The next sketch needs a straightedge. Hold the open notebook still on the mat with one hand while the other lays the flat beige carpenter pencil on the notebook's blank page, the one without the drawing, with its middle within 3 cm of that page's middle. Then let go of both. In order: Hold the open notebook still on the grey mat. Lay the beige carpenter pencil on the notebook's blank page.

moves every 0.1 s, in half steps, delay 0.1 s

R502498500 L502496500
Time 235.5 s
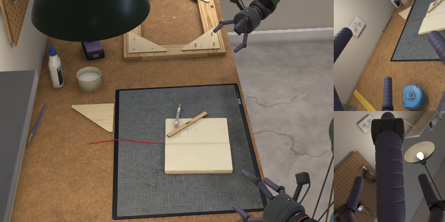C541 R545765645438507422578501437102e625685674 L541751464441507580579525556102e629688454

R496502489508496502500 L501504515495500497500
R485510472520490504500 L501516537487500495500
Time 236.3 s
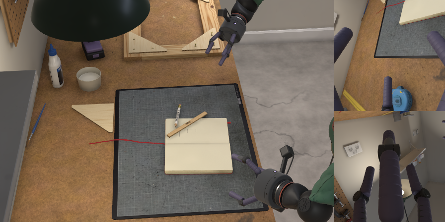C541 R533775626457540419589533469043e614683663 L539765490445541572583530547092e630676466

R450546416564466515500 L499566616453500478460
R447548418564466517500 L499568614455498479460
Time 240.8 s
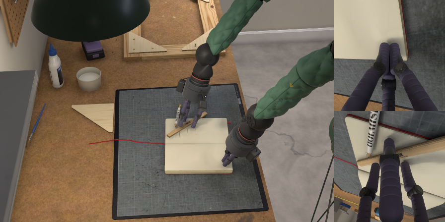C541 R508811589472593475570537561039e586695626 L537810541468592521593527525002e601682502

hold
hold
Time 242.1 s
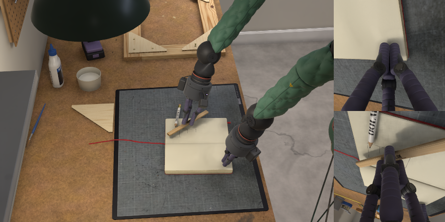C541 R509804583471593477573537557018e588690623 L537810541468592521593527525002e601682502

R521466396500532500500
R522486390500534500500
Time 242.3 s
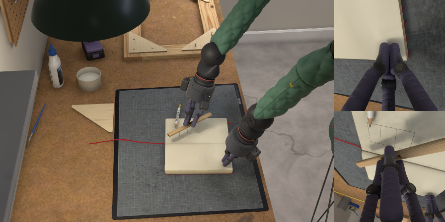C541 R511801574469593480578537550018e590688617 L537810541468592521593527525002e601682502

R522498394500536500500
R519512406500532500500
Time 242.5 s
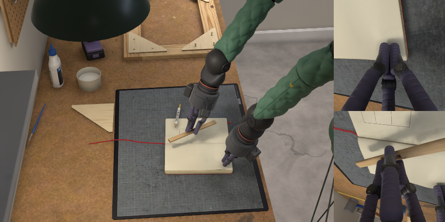C541 R513801565467593484583536542018e591689610 L537810541468592521593527525002e601682502

R516520420500528502500
R515530438500520502500
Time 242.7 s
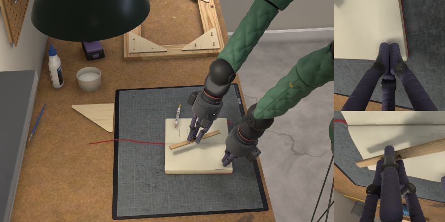C541 R514803557466593487587536534018e591691604 L537810541468592521593527525002e601682502

R511534455500514502500
R510532473
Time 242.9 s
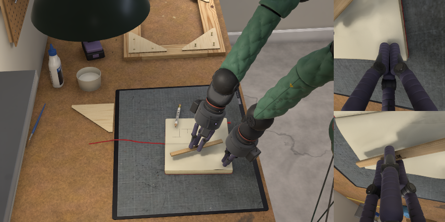C541 R515806552465593489588537530018e591694600 L537810541468592521593527525002e601682502

R505524487
R503514496
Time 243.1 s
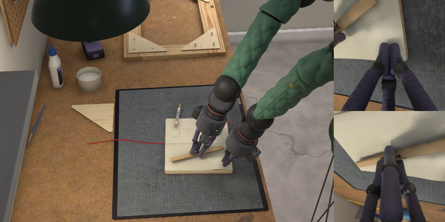C541 R515809550464593489588537528018e591696598 L537810541468592521593527525002e601682502

R502506500
hold
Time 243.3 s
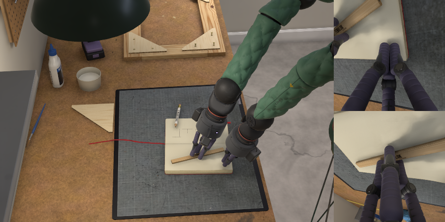C541 R515809550464593489588537528018e590696598 L537810541468592521593527525002e601682502

hold
hold
R502500500500500500516
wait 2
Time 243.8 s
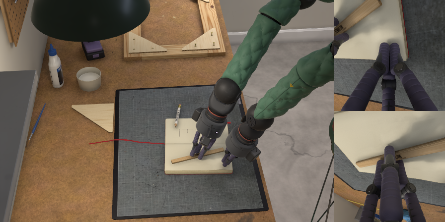C541 R515809550464593489588537528018e590696598 L537810541468592521593527525002e601682502

hold
hold
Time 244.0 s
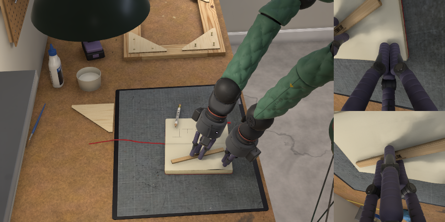C541 R515809550464593489588537528027e590696598 L537810541468592521593527525002e601682502

R504500503
R504496503
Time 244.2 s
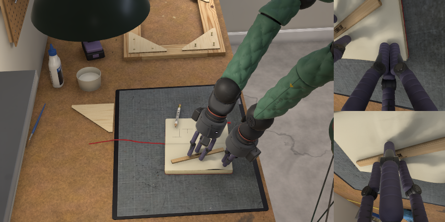C541 R515809550464593489588537528033e591696598 L537810541468592521593527525002e601682502

R504490503
R504476503
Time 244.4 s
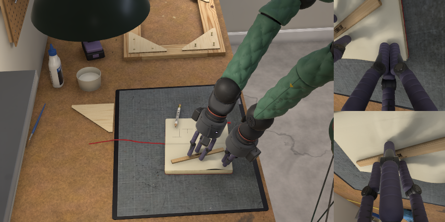C541 R515809550464593489588537528033e591696598 L537810541468592521593527525002e601682502

R503460505500500500540 L504502501
R508442512500500500540 L504488501
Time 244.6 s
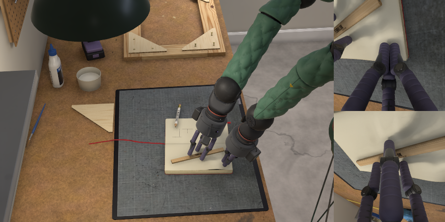C541 R515807550464593489588537528034e591694599 L537810541468592521593527525002e601682502

R511428525500500500540 L504470499498500500540
R518418540500500500540 L507440495500500500540
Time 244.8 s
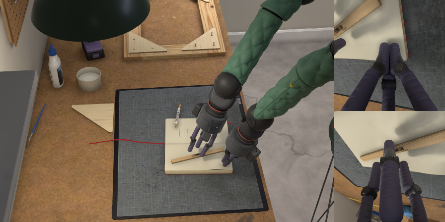C541 R516802552464593489588537528043e594690601 L537809541468593521593526525002e602681502

R525416558500500500540 L513418488500500502540
R531426570500500498533 L523408478500500500540
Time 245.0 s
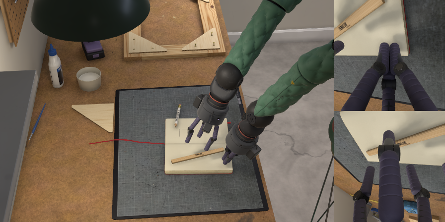C541 R517794555464593489588538528079e597684605 L538804540468593520593526525002e605676501

R530440573 L531412470500500500540
R526458564 L533432466500500500540
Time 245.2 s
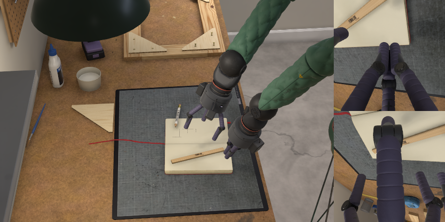C541 R520788562464593489588537528102e601679610 L540795538468592520593527525016e610669499

R519472549 L529456469500500500540
R511484527500500500500 L520478482500500498540
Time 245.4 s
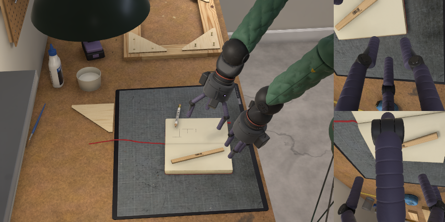C541 R522784567465593489588537528102e604676614 L542789535467592520593527525053e615666497

R506492511 L510490492500500498540
hold
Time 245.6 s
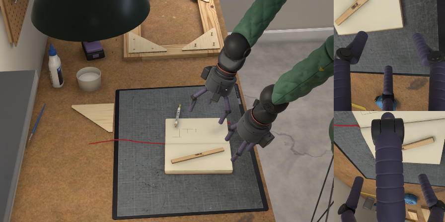C541 R523783569464593489588537528102e604675615 L544788533468592521593527526084e616665496

hold
hold
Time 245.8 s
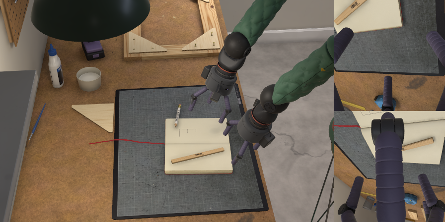C541 R523784569465593489588537528102e604675615 L544788533468593521593526526102e616665496

hold
hold
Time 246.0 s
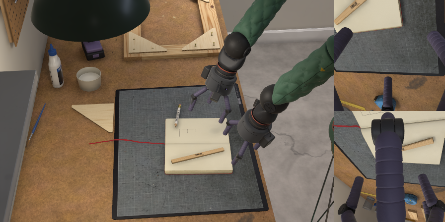C541 R523783569465593489588537528102e604675615 L544788533468593521593526526102e616665496

hold
hold
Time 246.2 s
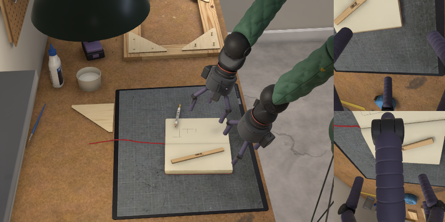C541 R523783569465593489588537528102e604675615 L544788533468593521593526526102e616665496

L502498500
hold
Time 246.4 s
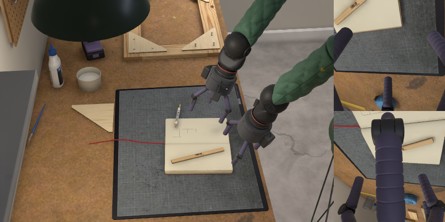C541 R523783569465593489588537528102e604675615 L544788533468593521593526526102e616665496

hold
hold
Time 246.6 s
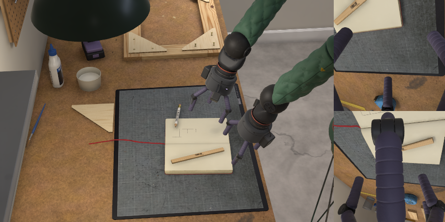C541 R523783569465593489588537528102e604675615 L544788533468593521593526526102e616665496

done
